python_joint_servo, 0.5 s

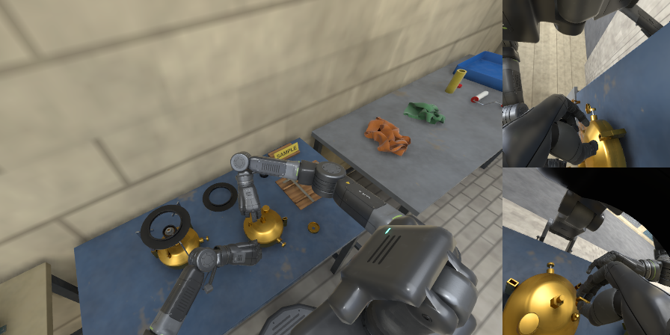R joints 80 8 -78 53 114 -108 -108, 452 -28 145, -7 2 -100, -93 36 7, 1, tips 15 37 124, 25 53 126, 6 55 126, -10 42 56, -22 42 51. L joints 47 48 -63 113 106 -53 -112, 364 42 97, 42 -57 -71, 76 65 -6, 15, tips 15 -26 125, 15 -68 125, 7 -43 74, -10 -40 66, -22 -39 60. Torso joints 360. Base. Camera 39 205 939, 59 -33 -74, -54 -84 -5
right.servo_j([1.394, 0.141, -1.358, 0.922, 1.986, -1.892, -1.892])
right.gripper.move(0.001)
right.move_thumb(0.015, 0.037, 0.124)
right.move_index(0.025, 0.053, 0.126)
right.move_middle(0.006, 0.055, 0.126)
right.move_ring(-0.010, 0.042, 0.056)
right.move_little(-0.022, 0.042, 0.051)
left.servo_j([0.816, 0.838, -1.092, 1.968, 1.855, -0.923, -1.946])
left.gripper.move(0.015)
left.move_thumb(0.015, -0.026, 0.125)
left.move_index(0.015, -0.068, 0.125)
left.move_middle(0.007, -0.043, 0.074)
left.move_ring(-0.010, -0.040, 0.066)
left.move_little(-0.022, -0.039, 0.060)
torso.move(0.360)
base.move(0.000, 0.000, 0.000)

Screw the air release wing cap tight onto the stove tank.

right.servo_j([1.410, 0.004, -1.446, 0.755, 1.906, -1.905, -2.130])
right.move_thumb(0.017, 0.048, 0.121)
right.move_index(0.023, 0.046, 0.123)
right.move_middle(0.005, 0.048, 0.123)
right.move_ring(-0.011, 0.043, 0.056)
left.servo_j([0.816, 0.839, -1.091, 1.968, 1.857, -0.923, -1.948])
left.move_index(0.015, -0.067, 0.125)
left.move_ring(-0.010, -0.040, 0.065)
left.move_little(-0.021, -0.039, 0.060)
